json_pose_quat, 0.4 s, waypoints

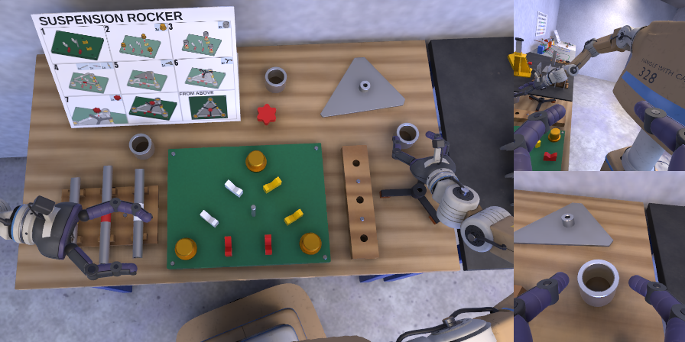R 417 -538 65, 80 -18 -57, -22 -98 0, 63, tips 0 -40 146, 0 39 147. L 346 83 395, -49 -87 -7, -83 45 33, 72, tips 0 45 146, 0 -44 147. Base. Camera 175 -52 1159, 26 -10 -96, -36 -93 0
{"right": {"position": [0.417, -0.538, 0.065], "rotation": [0.051, 0.880, -0.096, 0.462], "gripper": 0.063, "thumb": [0.000, -0.040, 0.146], "index": [0.000, 0.039, 0.147]}, "left": {"position": [0.346, 0.083, 0.395], "rotation": [0.638, 0.469, -0.562, 0.239], "gripper": 0.072, "thumb": [0.000, 0.045, 0.146], "index": [0.000, -0.044, 0.147]}, "base": [0.000, 0.000, 0.000]}

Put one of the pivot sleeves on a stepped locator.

{"right": {"position": [0.435, -0.540, 0.032], "rotation": [0.051, 0.882, -0.101, 0.457], "gripper": 0.062, "thumb": [0.000, -0.039, 0.146], "index": [0.000, 0.039, 0.146]}, "left": {"rotation": [0.638, 0.468, -0.562, 0.240], "gripper": 0.073, "thumb": [0.000, 0.046, 0.145]}}
